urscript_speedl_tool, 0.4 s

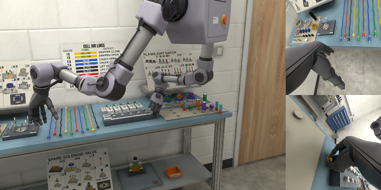R 52 523 1348, -40 91 -13, 6 -12 -99, 8, tips 15 30 124, 22 61 126, 5 43 74, -11 40 66, -27 38 59. L -431 380 963, 32 93 -19, 78 -37 -51, 96, tips 15 12 123, 26 -105 124, 5 -106 125, -16 -106 122, -40 -102 103. Base. Camera 1402, -1 28 96, 100 3 0

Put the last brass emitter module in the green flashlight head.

speedl(in_tool([0.000, 0.000, 0.000, 0.00, 0.00, 0.00]), a=5) # right
rq_move(255) # right
set_thumb([0.000, 0.008, 0.000]) # right
set_index([-0.002, -0.009, 0.000]) # right
set_middle([0.000, 0.000, 0.000]) # right
set_ring([0.000, 0.000, 0.000]) # right
set_little([0.000, 0.000, 0.000]) # right
speedl(in_tool([0.000, 0.000, 0.000, 0.00, 0.00, 0.00]), a=5) # left
rq_move(0) # left
set_thumb([0.000, 0.000, 0.000]) # left
set_index([0.000, 0.000, 0.000]) # left
set_middle([0.000, 0.000, 0.000]) # left
set_ring([0.000, 0.000, 0.000]) # left
set_little([0.000, 0.000, 0.000]) # left
set_base([0.000, 0.000, 0.000])
